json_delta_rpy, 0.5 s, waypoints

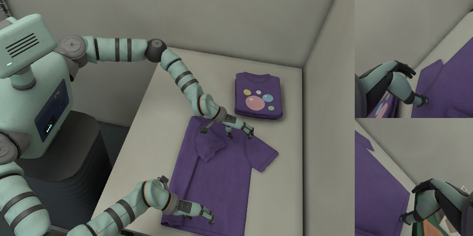R 656 -164 63, 38 0 -93, 93 0 38, 59, tips 12 4 105, 18 76 105, 3 76 105. L 739 185 63, 38 0 -92, -92 0 -38, 60, tips 13 -3 104, 18 -76 105, 3 -76 105. Base. Camera 671 -514 1018, -16 60 -79, 97 25 0

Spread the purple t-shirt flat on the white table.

{"right": {"position": {"x": 0.8, "y": 0.5, "z": 1.3}, "rotation": {"roll": -0.1, "pitch": 0.0, "yaw": 0.0}, "thumb": {"thumb_x": 0.1, "thumb_y": -0.2, "thumb_z": 0.0}, "index": {"index_x": 0.0, "index_y": 0.2, "index_z": 0.0}, "middle": {"middle_x": 0.0, "middle_y": 0.2, "middle_z": 0.0}}, "left": {"position": {"x": 0.0, "y": 0.1, "z": 1.7}, "thumb": {"thumb_x": -0.4, "thumb_y": -0.1, "thumb_z": -0.1}, "index": {"index_x": 0.0, "index_y": -0.2, "index_z": 0.0}, "middle": {"middle_x": 0.0, "middle_y": -0.2, "middle_z": 0.0}}, "base": {"forward": 0.1, "left": 0.0, "turn_left": 0.0}}
